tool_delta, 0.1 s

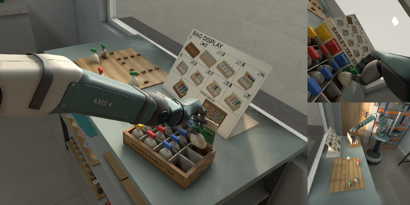R 150 488 583, 43 89 13, 52 -36 77, 7, tips 15 32 124, 21 56 125, 4 54 125. Base. Camera 642, 3 57 82, 100 -5 0

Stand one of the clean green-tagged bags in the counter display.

R503497515502499497493t501506498i500497499m500497499 B500500500
